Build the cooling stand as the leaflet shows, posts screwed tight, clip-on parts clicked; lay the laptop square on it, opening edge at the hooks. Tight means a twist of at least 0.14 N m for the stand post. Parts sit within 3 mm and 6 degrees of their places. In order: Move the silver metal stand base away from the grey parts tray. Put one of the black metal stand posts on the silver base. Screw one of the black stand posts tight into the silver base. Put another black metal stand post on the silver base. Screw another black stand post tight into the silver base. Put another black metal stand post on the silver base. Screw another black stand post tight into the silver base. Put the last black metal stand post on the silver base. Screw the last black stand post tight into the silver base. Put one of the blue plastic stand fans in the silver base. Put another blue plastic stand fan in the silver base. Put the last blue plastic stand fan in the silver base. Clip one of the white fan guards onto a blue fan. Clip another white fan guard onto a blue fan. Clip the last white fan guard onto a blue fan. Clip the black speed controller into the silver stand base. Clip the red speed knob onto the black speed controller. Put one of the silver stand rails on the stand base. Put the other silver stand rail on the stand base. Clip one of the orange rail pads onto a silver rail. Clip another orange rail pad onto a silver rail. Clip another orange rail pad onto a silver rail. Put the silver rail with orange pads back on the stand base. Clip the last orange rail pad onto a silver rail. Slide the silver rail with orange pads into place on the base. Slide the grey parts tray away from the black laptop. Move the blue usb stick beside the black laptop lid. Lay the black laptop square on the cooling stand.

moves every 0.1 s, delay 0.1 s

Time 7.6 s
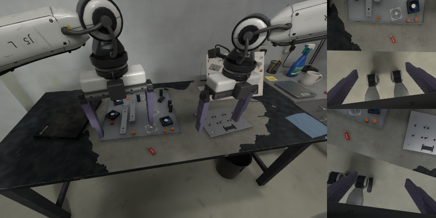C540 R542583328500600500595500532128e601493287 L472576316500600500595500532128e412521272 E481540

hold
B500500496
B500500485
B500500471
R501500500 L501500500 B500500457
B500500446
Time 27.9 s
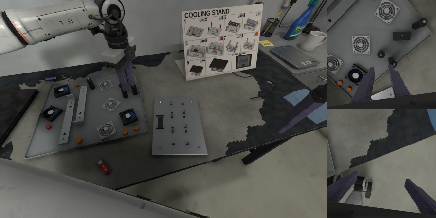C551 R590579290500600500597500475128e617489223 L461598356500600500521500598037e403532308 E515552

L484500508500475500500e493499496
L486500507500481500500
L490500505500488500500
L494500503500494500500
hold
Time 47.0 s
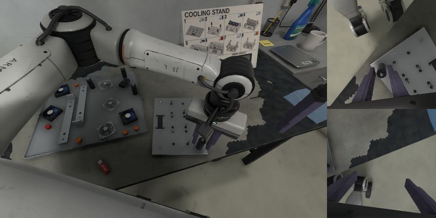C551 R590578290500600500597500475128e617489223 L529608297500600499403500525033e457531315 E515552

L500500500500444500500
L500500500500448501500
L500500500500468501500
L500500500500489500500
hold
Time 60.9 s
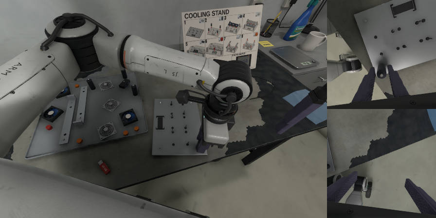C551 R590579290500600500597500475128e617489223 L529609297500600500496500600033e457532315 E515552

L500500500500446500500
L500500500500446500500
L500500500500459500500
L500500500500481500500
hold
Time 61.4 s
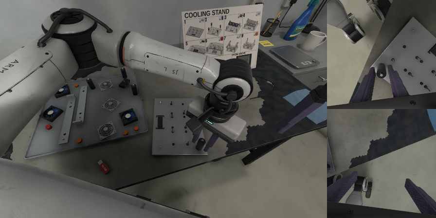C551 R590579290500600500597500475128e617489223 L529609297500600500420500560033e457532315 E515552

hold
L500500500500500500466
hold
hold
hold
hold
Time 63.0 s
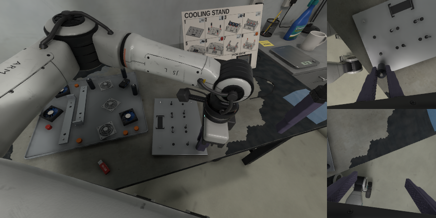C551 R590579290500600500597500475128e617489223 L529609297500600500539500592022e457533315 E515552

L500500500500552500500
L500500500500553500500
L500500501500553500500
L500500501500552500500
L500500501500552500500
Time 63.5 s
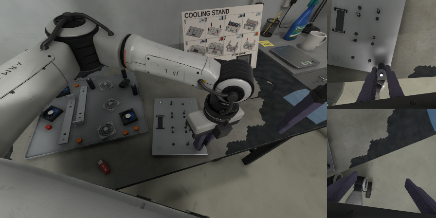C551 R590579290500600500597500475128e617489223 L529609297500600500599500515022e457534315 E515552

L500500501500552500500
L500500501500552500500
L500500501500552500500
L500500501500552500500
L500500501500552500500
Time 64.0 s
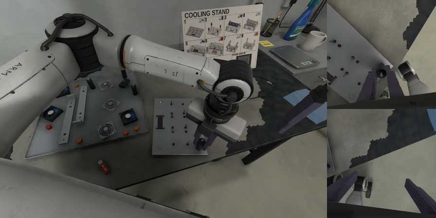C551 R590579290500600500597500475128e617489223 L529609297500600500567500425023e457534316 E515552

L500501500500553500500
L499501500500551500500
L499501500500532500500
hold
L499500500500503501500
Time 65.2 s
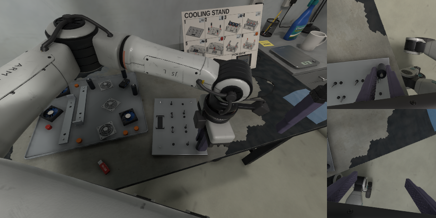C551 R590579290500600500597500475128e617489223 L529609297500600500505500400037e456535316 E515552

hold
L501498500
L500487500500498500500
L498474502500495500500
L492465509500489500500
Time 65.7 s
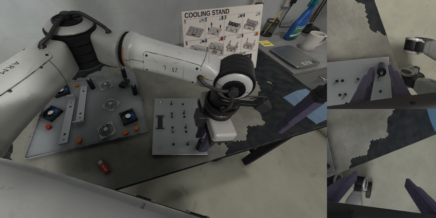C551 R590579290500600500597500475128e617489223 L529603297500600500509500400037e456531316 E515552

L484464517500483500500
L475475526500477500500e470484503
L468489533500474500500e464491503
L466497536500472501500e463498502
L466500536499470501500e466500500
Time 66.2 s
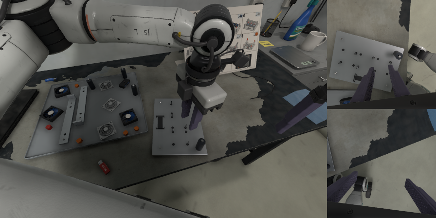C551 R590579290500600500597500475128e617489223 L514592312500600500551500414037e439525317 E515552

L467500535500469501500
L468500534500469500500
L468500533500469500500
L468501533500469501500
L469500533500469501500
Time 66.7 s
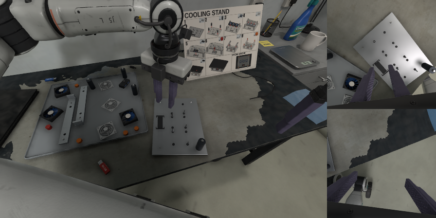C551 R590579290500600500597500475128e617489223 L496592331500600500591500458037e423526315 E515552

L469500533500469500500
L467500535501470500500
L466500536501470501500
L466500536500471501500
L466501537500474500500e490497496
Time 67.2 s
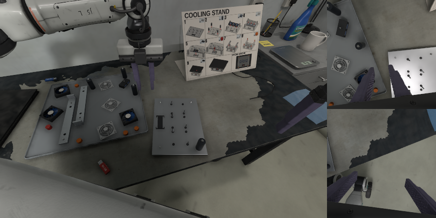C551 R590579290500600500597500475128e617489223 L478592351500600499599500516037e413527313 E515552

L466503536501477500500e492499497
L470505532501481500500
L482513519501489500500
L493517507501495501500
L499512501
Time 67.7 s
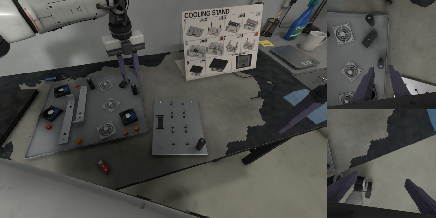C551 R590579290500600500597500475128e617489223 L465597364500600500590500545037e411529312 E515552

hold
hold
L500500500
L500502500
L500513499
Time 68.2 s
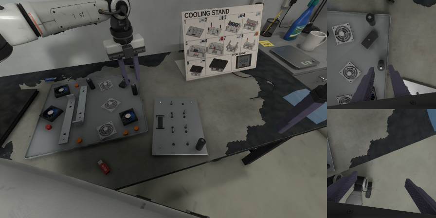C551 R590579290500600500597500475128e617489223 L465598364500600500590500544037e411529312 E515552

L499524499500500499500
L499527499
L500523499
L501514500
hold
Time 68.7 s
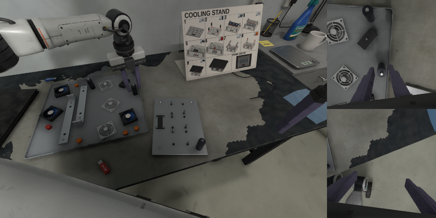C551 R590579290500600500597500475128e617489223 L465610364500600500590500544037e410534312 E515552

hold
L500499500
hold
hold
L500500500500500500463
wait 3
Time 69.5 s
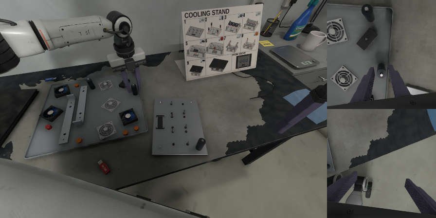C551 R590579290500600500597500475128e617489223 L465610364500600500590500544023e410534312 E515552

hold
hold
L501492500500497500500
L502479499500493500500
L511469497500486500500
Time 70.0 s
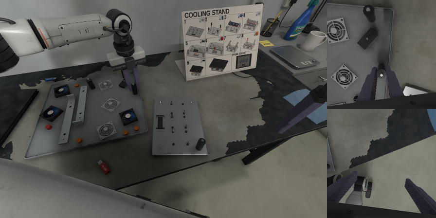C551 R590579290500600500597500475128e617489223 L465606364501600500587499549022e410533312 E515552

L525467493499476500500
L536474491499470500500
L541486490500468500500e527489507
L541496489500468500500
L540499489500468500500
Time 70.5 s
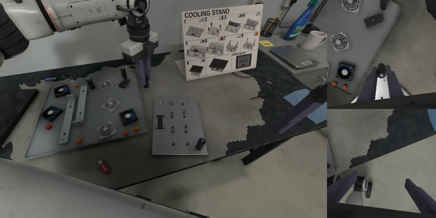C551 R590579290500600500597500475128e617489223 L484595359500600500549500587022e423526315 E515552

L540500489500467500500
L540500490501467500500
L541500490501467499500
L542500489500467499500
L544500488500468500500
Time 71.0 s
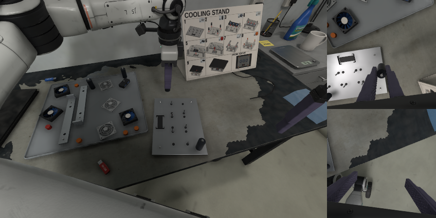C551 R590579290500600500597500475128e617489223 L507595353500600500487500599022e441526317 E515552

L547500488501470500500
L541503489501476500500
L527509493500484499500
L515513497500491499500
L508513501
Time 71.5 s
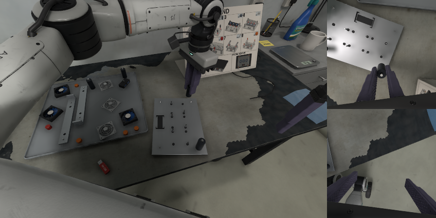C551 R590579290500600500597500475128e617489223 L525598348500600500450500586022e458528315 E515552

L506510501
hold
hold
hold
hold
L501505501
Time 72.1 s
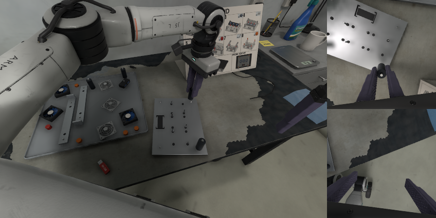C551 R590579290500600500597500475128e617489223 L527601348500600500450500586022e460529315 E515552

L503510502
L504512503
L504510502501500500500
L503506501
L501502500
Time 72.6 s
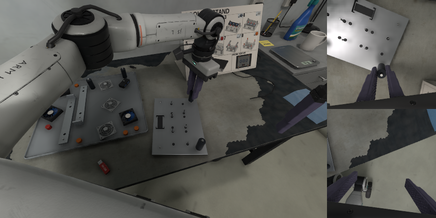C551 R590579290500600500597500475128e617489223 L528606349500600501450499586022e462532314 E515552

hold
hold
hold
L500501500
L500504500
L500506499
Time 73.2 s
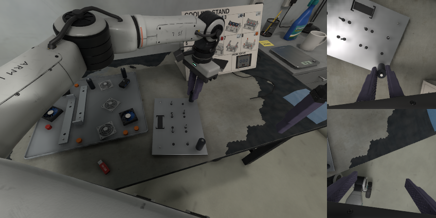C551 R590579290500600500597500475128e617489223 L528606350500600501450499586022e462532314 E515552

L500505500
hold
hold
L500502500500524500500
L500502500500548500500
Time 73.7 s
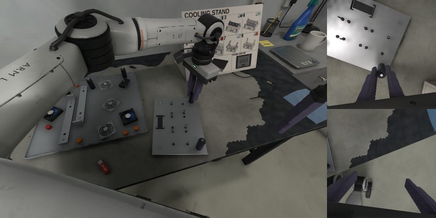C551 R590579290500600500597500475128e617489223 L529607349500600501454499589022e462533314 E515552

L500502500500555500500
L500502500500556500500
L500502500500557500500
L500502500500557500500
L500502500500557500500
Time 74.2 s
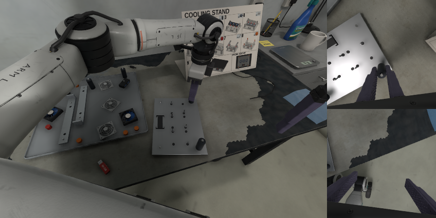C551 R590579290500600500597500475128e617489223 L529607349501600500555499583022e462534314 E515552

L500502500500557500500
L500502500500556500500
L500502500500556500500
L500502500500557500500
L500502500500557500500
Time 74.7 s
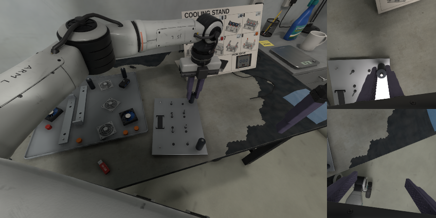C551 R590579290500600500597500475128e617489223 L529607349501600500600499491022e462535314 E515552

L500502500500557500500
L500502500500553500500
L500502500500532500500
L500502500500511500500
hold
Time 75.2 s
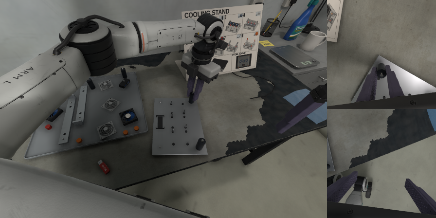C551 R590579290500600500597500475128e617489223 L529608349500600499561499421022e463536314 E515552

hold
L500502500500500500511
hold
hold
hold
L500500500500496500500
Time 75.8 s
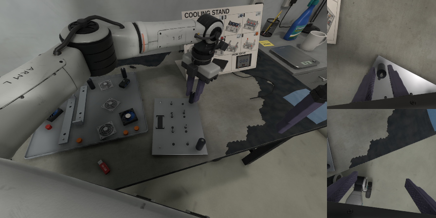C551 R590579290500600500597500475128e617489223 L529608349500600499560499420033e463536314 E515552

L500499500500476500500
L500500500500454500500
L500500500500444500500
L500500500500443500500e498495501
L500499500500443500500
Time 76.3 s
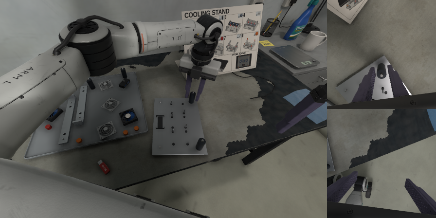C551 R590579290500600500597500475128e617489223 L529608349500600499598500478033e462535314 E515552

L500500501500443500500
L500501500500443500500
L500500500500442500500
L500499500500442500500
L500500500500443500500
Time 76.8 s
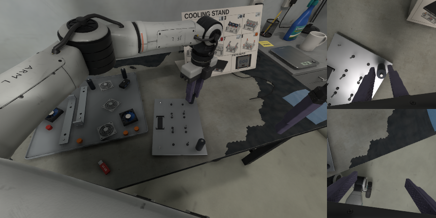C551 R590580290500600500597500475128e617489224 L529609350500600500563500577033e462535314 E515552

L500500500500443500500
L500500500500443500500
L500499500501443500500
L500499500501443500500
L500500500500443500500
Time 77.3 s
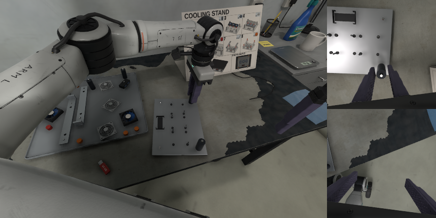C551 R590580290500600500597500475128e617489223 L528609349500600501459499591033e463534314 E515552

L500500500500443500500
L500500500500442500500
L500500500500442500500
L500500500500443500500e502495499
L500500500500443500500
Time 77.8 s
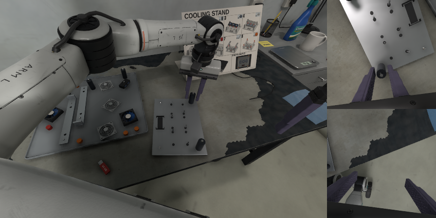C551 R590579290500600500597500475128e617489223 L529609349499600500400499504033e464533314 E515552

L500500500500443500500
L500500500500443500500
L500500500500443500500
L500500500500443500500
L500500500500443500500
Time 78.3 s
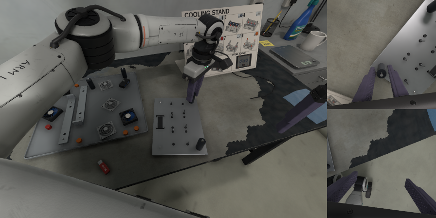C551 R590579290500600500597500475128e617489223 L529608349500600500451500413033e464531313 E515552

L500500500500447500500
L500500500500467500500
L500500500500489500500
hold
hold
